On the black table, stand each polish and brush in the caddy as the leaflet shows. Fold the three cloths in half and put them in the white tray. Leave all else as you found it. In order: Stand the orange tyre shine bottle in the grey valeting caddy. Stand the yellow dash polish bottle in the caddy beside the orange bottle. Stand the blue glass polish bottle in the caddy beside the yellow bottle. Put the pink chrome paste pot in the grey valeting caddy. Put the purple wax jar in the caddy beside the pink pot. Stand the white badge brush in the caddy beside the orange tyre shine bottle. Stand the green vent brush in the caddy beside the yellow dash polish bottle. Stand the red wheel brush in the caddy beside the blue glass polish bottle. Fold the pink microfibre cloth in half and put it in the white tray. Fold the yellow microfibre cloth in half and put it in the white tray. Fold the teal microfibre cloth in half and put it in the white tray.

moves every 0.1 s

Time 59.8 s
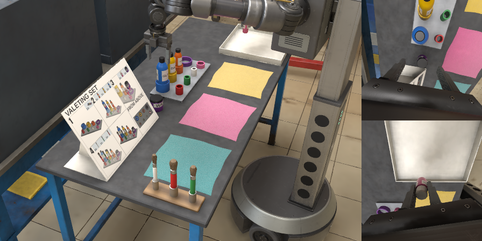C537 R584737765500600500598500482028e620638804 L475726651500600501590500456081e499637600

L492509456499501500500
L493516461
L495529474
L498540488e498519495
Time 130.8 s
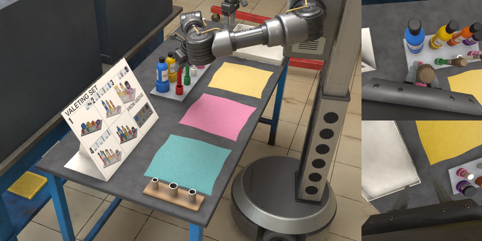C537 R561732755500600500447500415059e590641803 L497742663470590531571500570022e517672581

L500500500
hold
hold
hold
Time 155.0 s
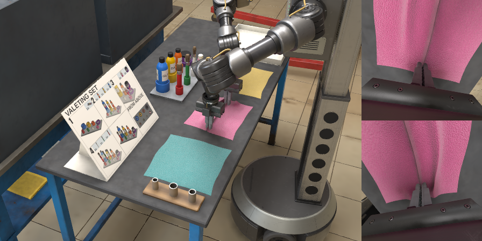C537 R552777647500600500411500545003e547680700 L530777602500600500589500455003e530679549

R500496501 L500496500
R500489501 L500489500
R500482500 L500482500
R501477500 L500476500
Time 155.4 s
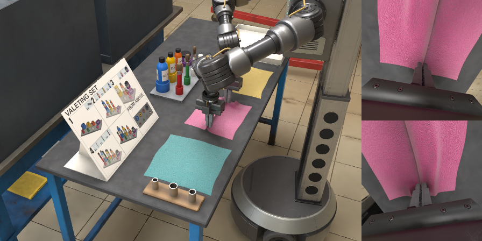C537 R552774647500600500411500546003e546678701 L530774602500600500589500455003e529677548

R500475500 L500474500
R500474501 L500474500
R500474501 L500475500e495477502
R500474501 L500474500e494471502
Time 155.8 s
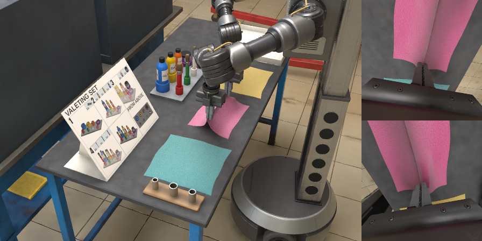C537 R552763647500600499411500546003e545671702 L530763602500600500589500455003e528670547

R500474500e497473499 L500474500e495472502
R500474500e497467497 L500474500e497473502
R501474500e498469498 L500474499e498473502
R501474500 L500474500e498474501
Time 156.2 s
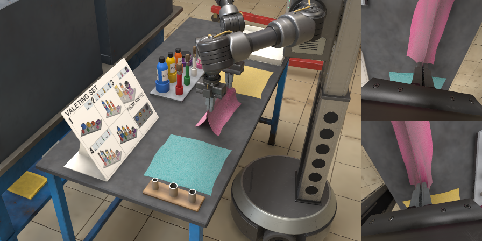C537 R552753647500600500411500546003e544660702 L529753602500600500589500455003e527659548

R500474501 L501474500
R500475501e500476501 L500474500
R501475501e501470499 L500474500e502477500
R500476500e502471499 L500476500e501472502
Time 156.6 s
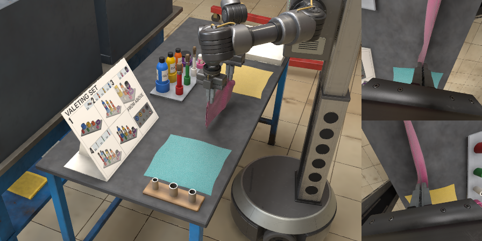C537 R552743647500600499411500546003e544651702 L529743602500600500589500455003e527650547

R500478500 L500478499e502474502
R500484501 L500484500
R501489501 L500489500
R500495501
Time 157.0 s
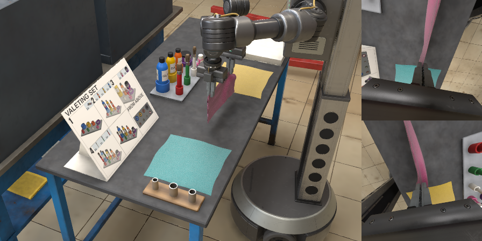C537 R552736647500600499411500546003e544644703 L530736602500600500589500455003e528643547

L500498500
R500500500
hold
hold
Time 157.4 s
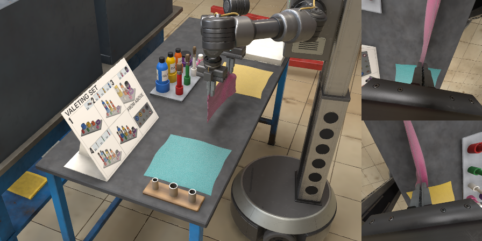C537 R552736647500600500411500546003e544644703 L530735602500600500589500455003e528642547

hold
hold
hold
hold
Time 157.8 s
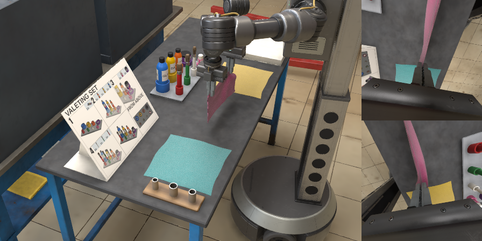C537 R552736647500600500411500546003e544644703 L530736602500600500589500455003e528642547

L500500500
hold
hold
hold
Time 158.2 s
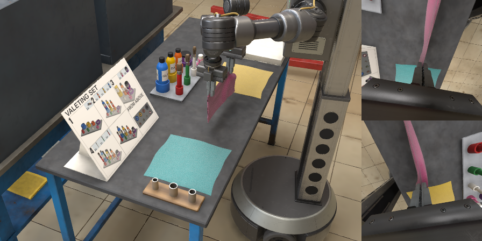C537 R552736647500600500411501546003e544644703 L530736602500600500589500455003e528642547

hold
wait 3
R500499504 L500500504
R500499510 L500499509
R500498518 L499498518
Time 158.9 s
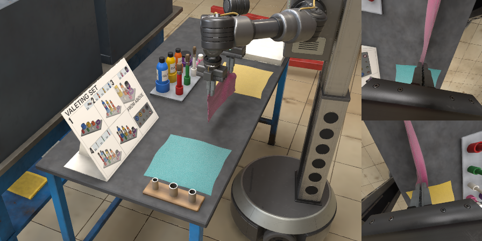C537 R552736648500600500411500546003e544644704 L530736604500600500589500455003e527642549

R499497525 L499497525
R499496531e499486525 L499497531
R499496535501499500500e500481527 L500497534
R499496536e501483528 L500496535
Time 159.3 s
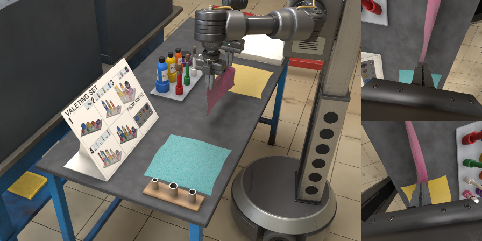C537 R552734659500600500411500545003e543639714 L529734615500600500589500455003e522641560

R499497534 L499496535
R499497534 L499496535
R499497535 L499496535
R499496536 L499496535
